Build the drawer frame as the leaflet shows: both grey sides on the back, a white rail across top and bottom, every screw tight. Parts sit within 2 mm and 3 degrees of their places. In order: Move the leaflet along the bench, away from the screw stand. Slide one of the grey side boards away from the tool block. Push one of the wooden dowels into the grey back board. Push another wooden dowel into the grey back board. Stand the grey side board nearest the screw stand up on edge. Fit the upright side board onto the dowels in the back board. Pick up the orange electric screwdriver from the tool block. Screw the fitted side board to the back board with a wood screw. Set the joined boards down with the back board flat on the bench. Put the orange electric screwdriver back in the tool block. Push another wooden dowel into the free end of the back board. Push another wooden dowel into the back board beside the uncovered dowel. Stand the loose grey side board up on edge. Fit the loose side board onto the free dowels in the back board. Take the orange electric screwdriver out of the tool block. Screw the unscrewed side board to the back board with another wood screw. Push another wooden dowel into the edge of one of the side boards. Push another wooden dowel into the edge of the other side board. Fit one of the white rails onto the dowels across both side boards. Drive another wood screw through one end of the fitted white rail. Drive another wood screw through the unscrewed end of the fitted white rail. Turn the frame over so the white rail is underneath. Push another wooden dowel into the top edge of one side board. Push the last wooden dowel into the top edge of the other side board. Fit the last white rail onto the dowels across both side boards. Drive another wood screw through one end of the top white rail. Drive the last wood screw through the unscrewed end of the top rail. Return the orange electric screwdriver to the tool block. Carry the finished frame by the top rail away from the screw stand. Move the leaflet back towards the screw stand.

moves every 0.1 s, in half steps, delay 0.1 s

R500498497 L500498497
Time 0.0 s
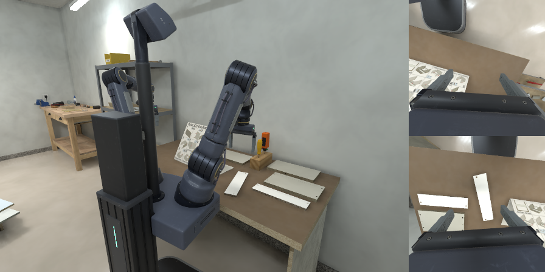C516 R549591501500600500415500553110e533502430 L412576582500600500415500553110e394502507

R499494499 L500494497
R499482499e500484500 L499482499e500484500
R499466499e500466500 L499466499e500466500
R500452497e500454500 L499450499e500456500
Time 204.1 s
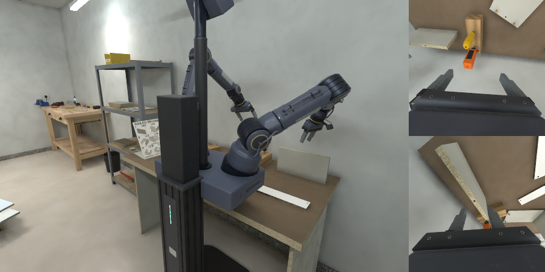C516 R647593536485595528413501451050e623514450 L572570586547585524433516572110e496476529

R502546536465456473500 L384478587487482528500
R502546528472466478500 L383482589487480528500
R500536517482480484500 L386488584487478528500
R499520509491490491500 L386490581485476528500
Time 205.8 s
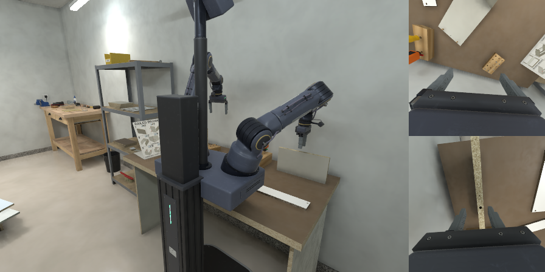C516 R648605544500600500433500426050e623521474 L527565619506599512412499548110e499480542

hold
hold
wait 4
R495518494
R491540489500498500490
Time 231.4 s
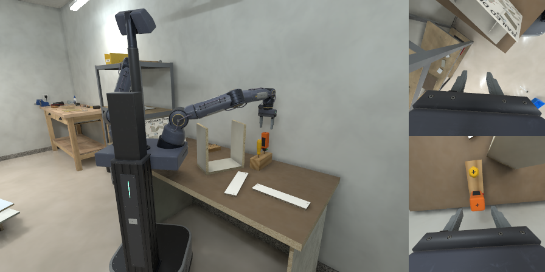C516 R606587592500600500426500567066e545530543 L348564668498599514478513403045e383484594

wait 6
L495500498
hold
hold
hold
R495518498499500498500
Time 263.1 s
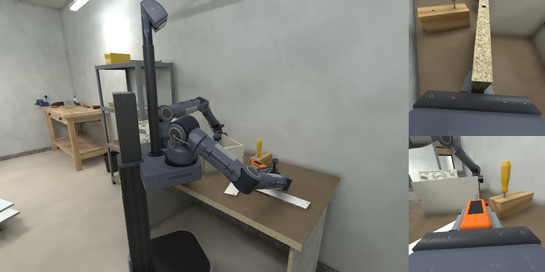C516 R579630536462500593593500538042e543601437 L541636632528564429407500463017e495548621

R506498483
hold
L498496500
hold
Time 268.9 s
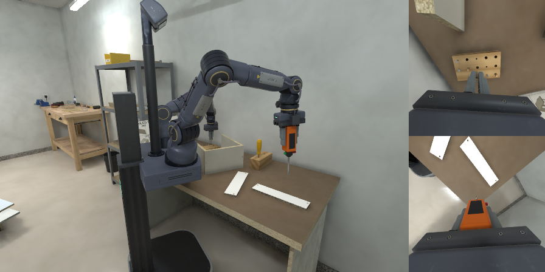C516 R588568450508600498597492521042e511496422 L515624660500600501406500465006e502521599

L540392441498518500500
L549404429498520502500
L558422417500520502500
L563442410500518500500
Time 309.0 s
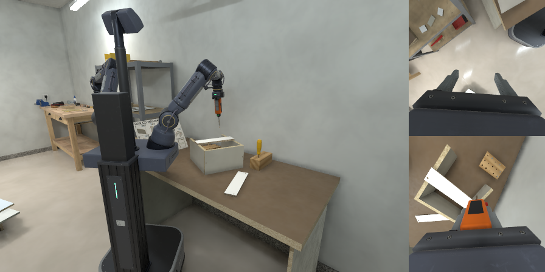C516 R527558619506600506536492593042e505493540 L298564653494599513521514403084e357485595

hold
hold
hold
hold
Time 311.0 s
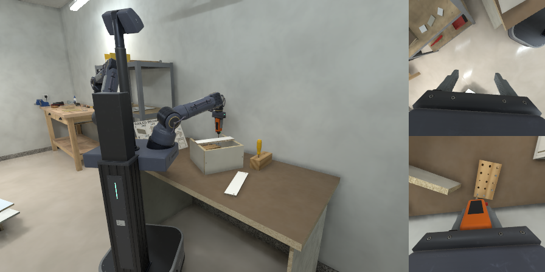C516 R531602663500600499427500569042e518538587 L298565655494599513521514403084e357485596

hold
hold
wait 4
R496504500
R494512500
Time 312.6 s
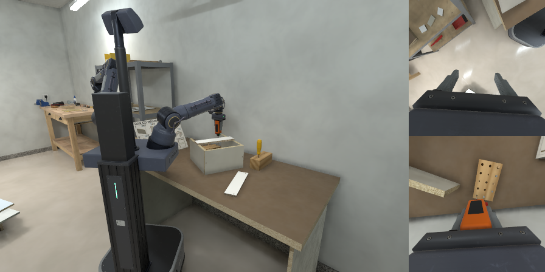C516 R530606664500600499427500569042e518539587 L298565655494599513521514403084e357485596

R499490498
R499472498
R499448498e494482502
R497434499e492480503
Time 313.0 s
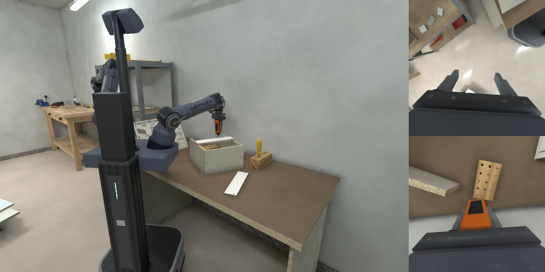C516 R530604664499600499427500569042e518538587 L299565655494599512521513403084e357485596

R497440497
R497452499
R499472498
hold
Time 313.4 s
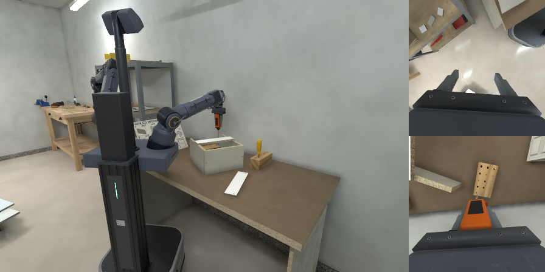C516 R530593664500600499427500569042e517534587 L298564655494599513521514403084e357485596

hold
R502470489
R506440476
R511406462
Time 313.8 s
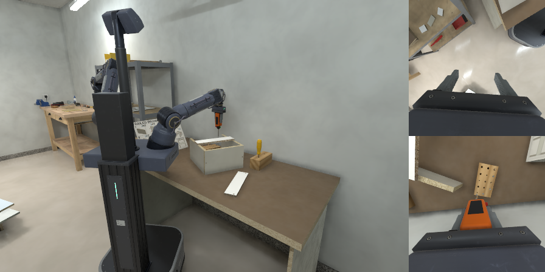C516 R530589663500600499427500569042e517533586 L299565655494599512521513403084e357485596

R515392450e501452463
R522384432
R527398417
R534412402
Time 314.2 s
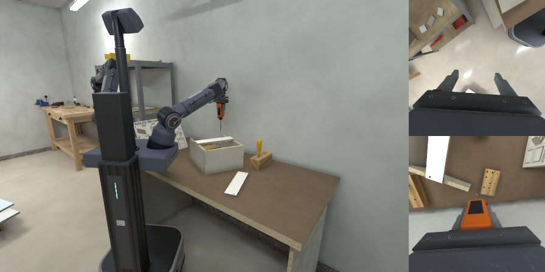C516 R534568651500600500427500569042e517522577 L298564655494599513521513403084e357485596

R539430392
R541450380e506460400
R542472376e502466395
R543500380e497472399
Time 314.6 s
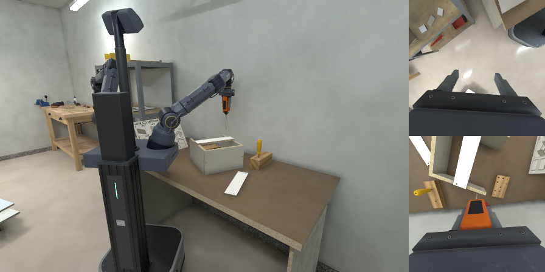C516 R543555628500600500427500569042e519510558 L299564654494599512521513403084e357485596

R540518389e491478407
R527528417e492490433
R516524445e495496457
R506512475
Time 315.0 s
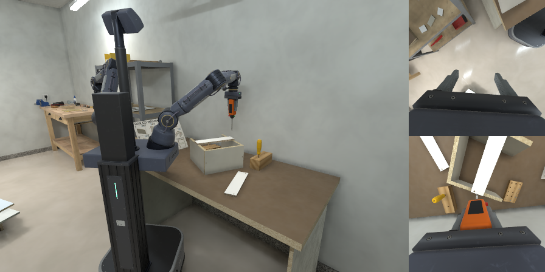C516 R551559608500600499427500569042e517506538 L299564654494599513521514403084e357485596

R501502491
hold
hold
hold
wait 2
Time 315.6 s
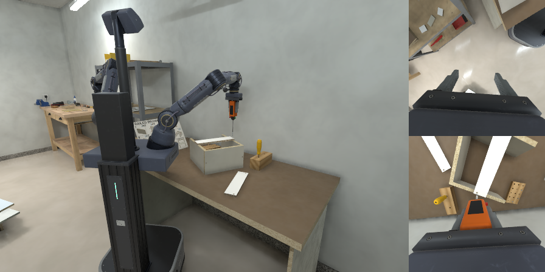C516 R552561606500600499427500569042e517506536 L299564655494599513521514403084e357485596

R494508496
R494520496
R496522495
R497518497
R497520497
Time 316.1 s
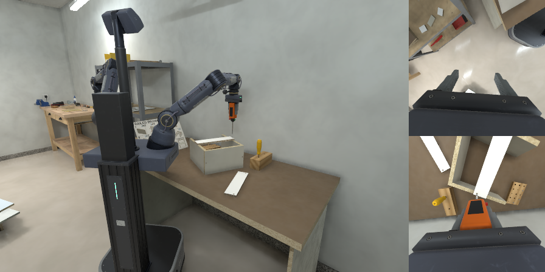C516 R551564606500600499427500569042e518506535 L299564655494599513521514403084e357485596

R497520497
R499520496
R499518498
R499518498
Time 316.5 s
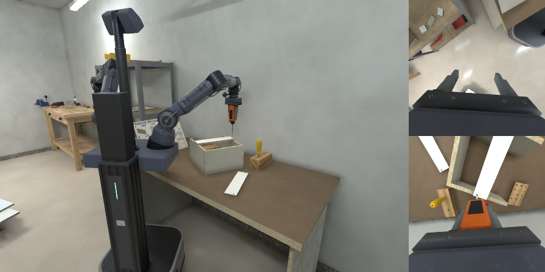C516 R551568605500600499427500569042e518507535 L298564654494599513521514403084e357485596

hold
hold
hold
hold
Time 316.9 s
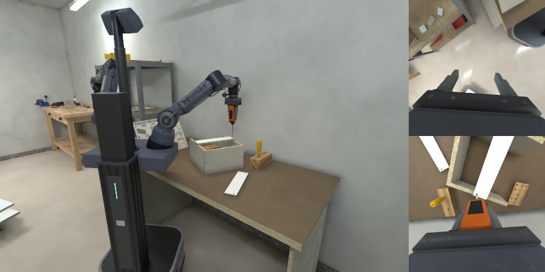C516 R551569606501600499427501568042e518507535 L298565654494599513521514403084e357485596

hold
R499518496
R499522496
R499526496501502502500
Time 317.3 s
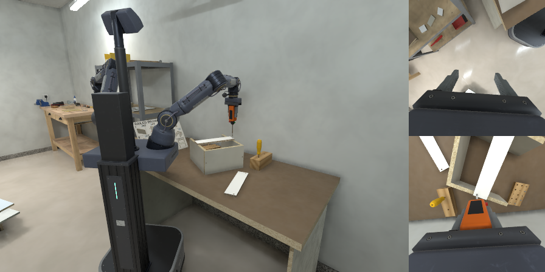C516 R551569606501600499427501568042e518507535 L298565654494599513521514403084e357485596

R500530496
R500532496
R501534497
R501536497
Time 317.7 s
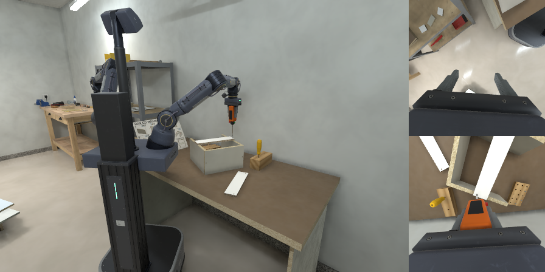C516 R551569606501600499427502568042e518507535 L298565654494599513521514403084e357485596

hold
hold
R503536497
R501536497
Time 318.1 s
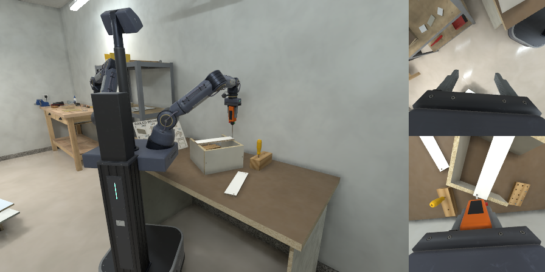C516 R550570606502600499427502568042e518507535 L298565654494599513521514403084e357485596

R501536497
R501536497
R502536495
R502536495
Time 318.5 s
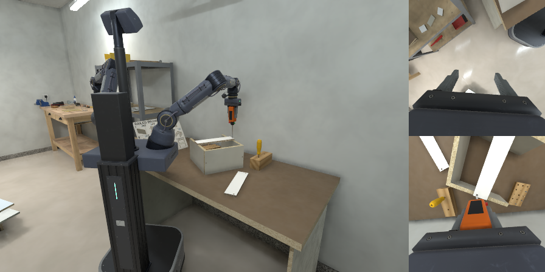C516 R550570606502600499427502568042e518507535 L298565654494599513521514403084e357485596

R501536497
R501536497
R501538497
hold
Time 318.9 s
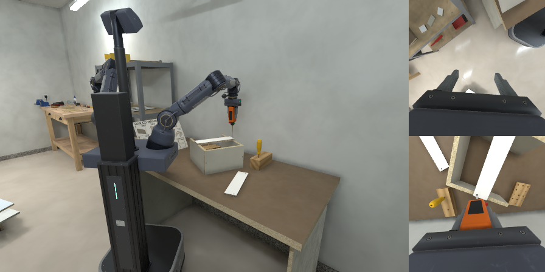C516 R550570606502600499427502568042e518507535 L298565654494599513521514403084e357485596

hold
hold
R503538497
hold
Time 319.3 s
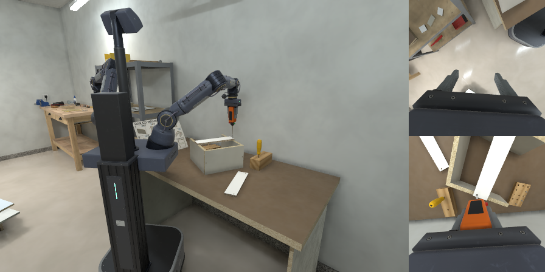C516 R550571606502600499427502568042e518507535 L298565654494599513521514403084e357485596

hold
hold
R500538496
hold
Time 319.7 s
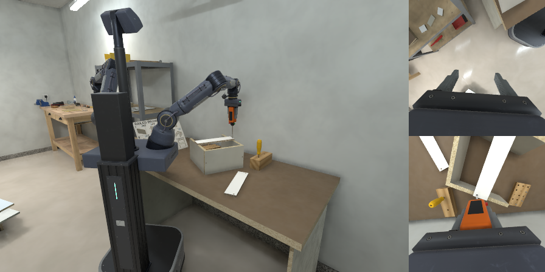C516 R551571606501600499427502568042e519507535 L298565654494599513521514403084e357485596

hold
R503536497
R503538497
hold
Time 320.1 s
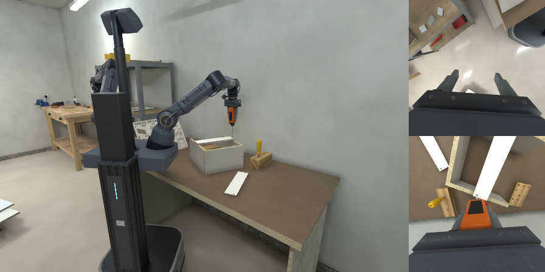C516 R550572606502600499427502568042e519507535 L298565654494599513521514403084e357485596

hold
hold
R502538495
hold
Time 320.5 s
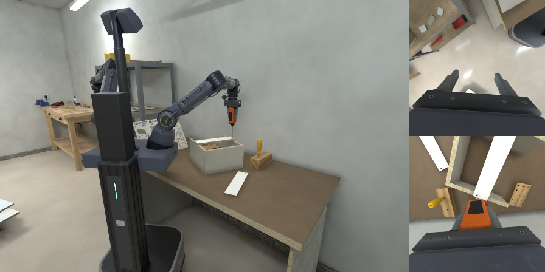C516 R550572606502600499426502568042e519508535 L298565654494599513521514403084e357485596

R501538497
hold
hold
R502538495
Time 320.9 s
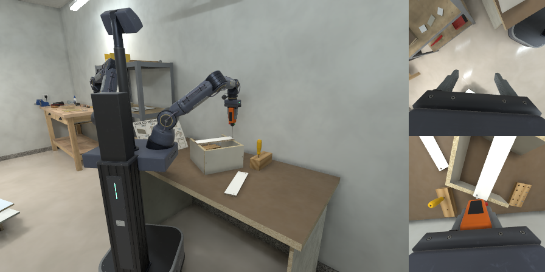C516 R550572606502600499426502568042e519508535 L298565654494599513521514403084e357485596

hold
hold
hold
R501538497
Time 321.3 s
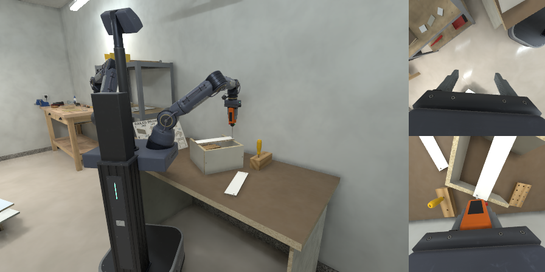C516 R550573606502600499426502568042e519508535 L298565654494599513521514403084e357485596

hold
hold
R503538497
hold
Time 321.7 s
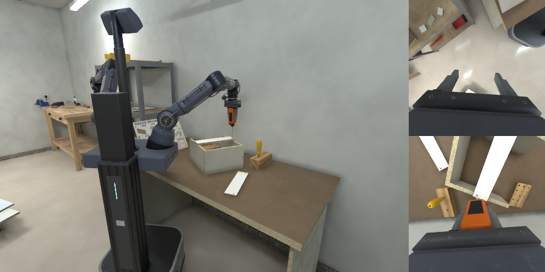C516 R550573606502600499426502568042e519508535 L298565654494599513521514403084e357485596

hold
hold
R502538495
hold
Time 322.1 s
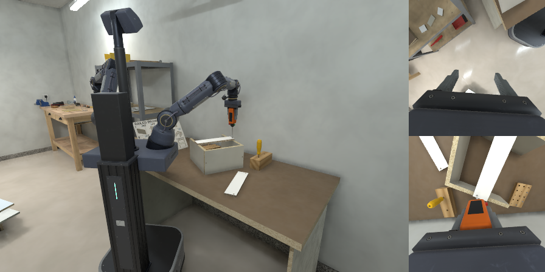C516 R550573606502600499426502568042e519508535 L298565654494599513521514403084e357485596

hold
hold
R501538497
hold
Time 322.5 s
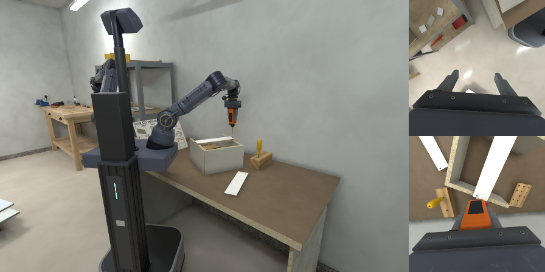C516 R551573606502600499426502567042e519508535 L298565654494599513521514403084e357485596

hold
hold
hold
R502518495
R502496495
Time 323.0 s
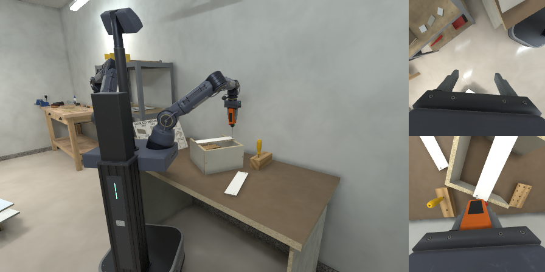C516 R550573606502600499426502567042e519508535 L298565654494599513521514403084e357485596

R501470497
R496446501
R478440521500496500500
R460452542499492498500e498494530
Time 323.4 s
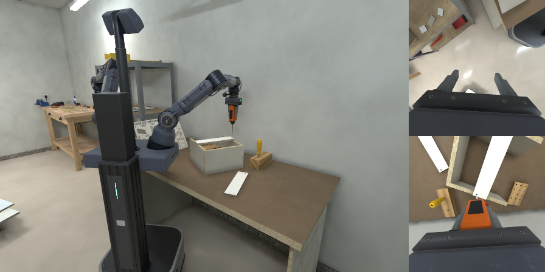C516 R551567606500600499428500569042e517506535 L299564655494599513521514403084e357485596

R439476572499488498500e507508547
R428500588502486499500
R419514598501484502500
R420522596500484500500
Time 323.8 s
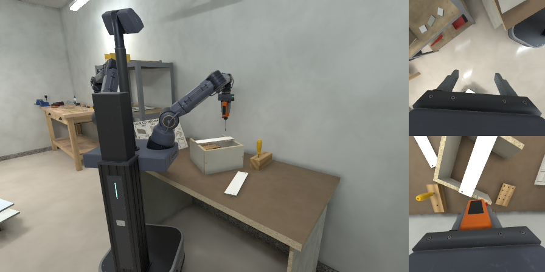C516 R538564622500600499422501562042e518506545 L299564655494599513521514403084e357485596

R422530595502484499500e507534583
R423538592502484499500e505540583
R427548587500486500500e500544585
R429560584500484500500e494548588
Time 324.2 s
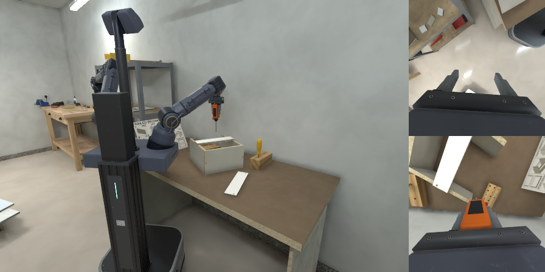C516 R521571642500600499415501552042e519513562 L299564655494599513521514403084e357485596

R437572577502484499500e491552580
R442580568503484501500e489554574
R449592559503486501500e490558565
R462590546502486499500e491556557
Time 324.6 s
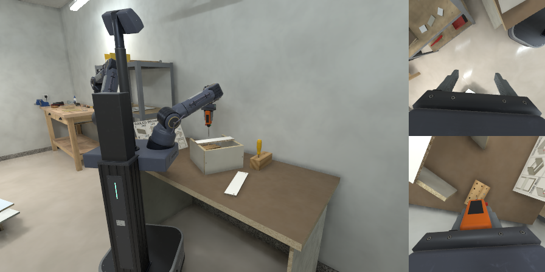C516 R508588658500600499409500542042e517524579 L298564655494599513521514403084e357485596

R473574531500490500500
R483548517500492500500
R492522507
hold
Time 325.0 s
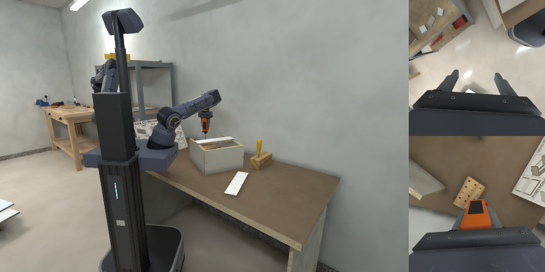C516 R503602665500600499407501536042e515533588 L298564655494599513521514403084e357485596

hold
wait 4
R497504497
R496512495
R496516495
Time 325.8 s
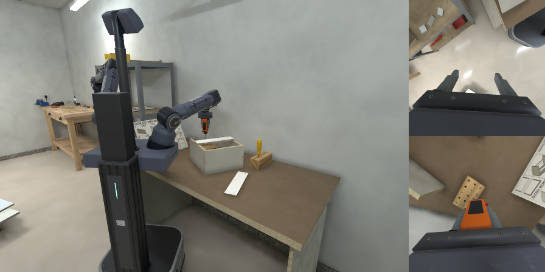C516 R503603665500600499407500536042e515534589 L298564655494599513521514403084e357485596

R499514496
R499512496
R499510496
R499510496
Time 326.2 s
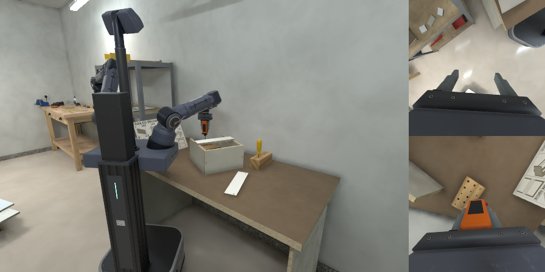C516 R502606665500600499407500536042e516535589 L298564655494599513521514403084e357485596

hold
R501506497
R501504497
R501490497
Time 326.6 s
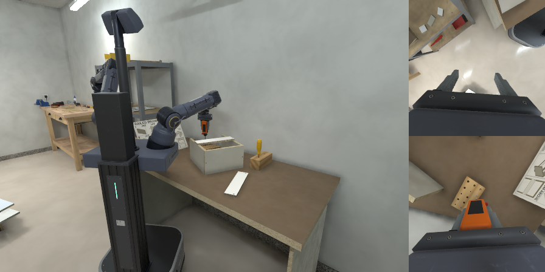C516 R502606665500600499407501536042e516535589 L298565654494599513521514403084e357485596

R499472498
R499448498e497484497
R497436499
R499444498
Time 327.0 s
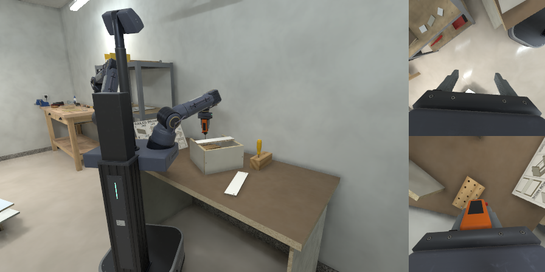C516 R503602665500600499407500536042e515533588 L299564655494599512521513403084e357485596

R497454499
R499474498
R499488498
hold
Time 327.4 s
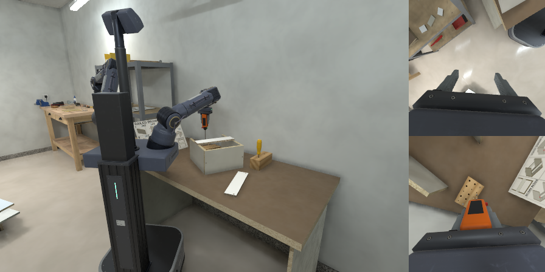C516 R503593665500600499407501536042e514529588 L298564655494599513521514403084e357485596

hold
R497474486500494500500
R494450472500488500500
R492420456500482500500e505460462
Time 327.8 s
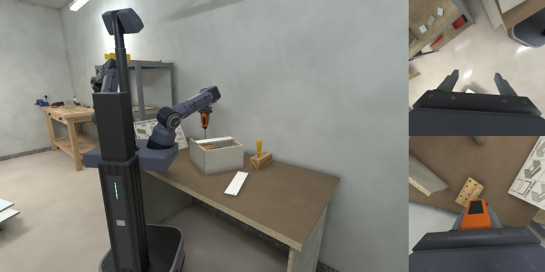C516 R502590663500600499406500533042e514528587 L298565655494599512521513403084e357485596

R489404442500478500500e505452451
R488402428500474500500
R484408416500472500500
R484418404500472500500e501444416
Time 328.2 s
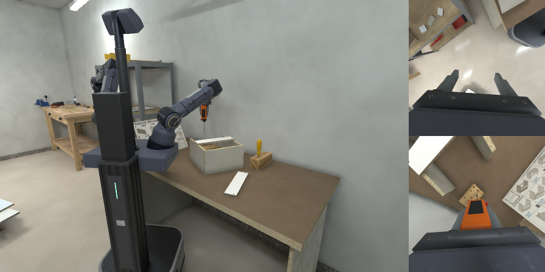C516 R500571650501600500401501517042e515517576 L298564654494599513521513403084e357485596

R482428394498472501500
R482444387498472501500
R480454384500472500500e483448389
R480468384498474501500e481458390
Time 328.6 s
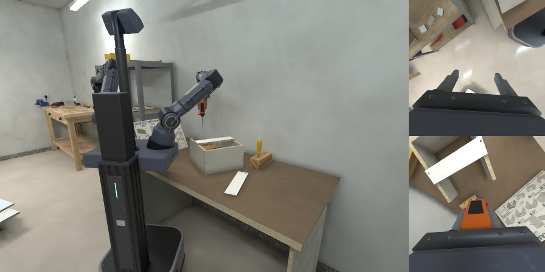C516 R497558629501600500400501496042e514505555 L298564655494599512521513403084e357485596

R482478387498474501500e479472392
R480488388499474503500e492496396
R480498384499474503500e513530397
R482510383498474501500
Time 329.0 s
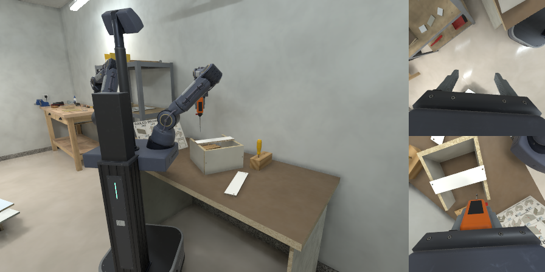C516 R493554605500600500403500478042e511499532 L298565655494599512521513403084e357485596

R484522387500474500500
R485526407500480500500
R489522436498486501500
R493514464498492501500
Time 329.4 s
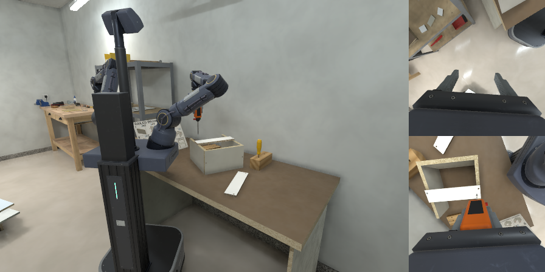C516 R490559584501600500408501462042e517512514 L299564654494599513521513403084e357485596

R496504484
hold
hold
R499498498
hold
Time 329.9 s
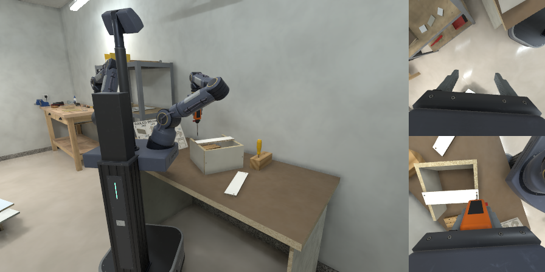C516 R490561582501600499408500460042e518516511 L298564655494599513521513403084e357485596

hold
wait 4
R500508496
R502520493
R500524494
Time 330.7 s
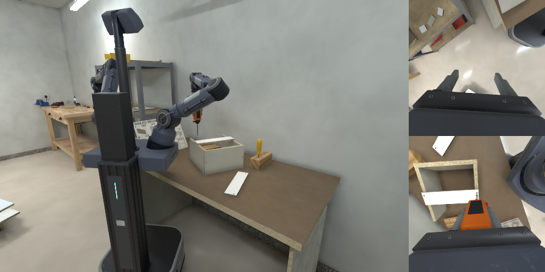C516 R490562581501600499408500460042e518516510 L298564655494599513521514403084e357485596

R499522496
R499520498
R499520498
R497520497
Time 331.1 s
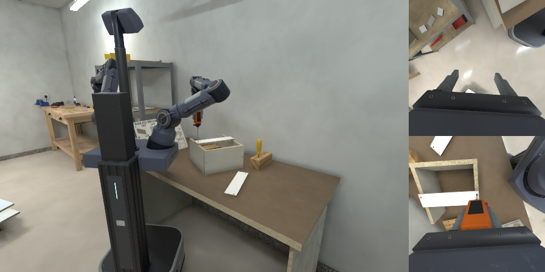C516 R490568581500600499408500460042e519518510 L298564655494599513521514403084e357485596

R497520497
R499520496
hold
R501520497
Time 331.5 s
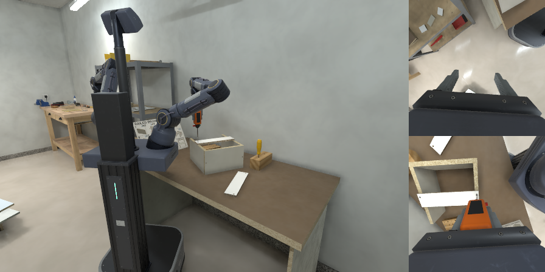C516 R490569581501600499409501459042e520518510 L298565654494599513521514403084e357485596

R501520497501500502500
hold
hold
hold
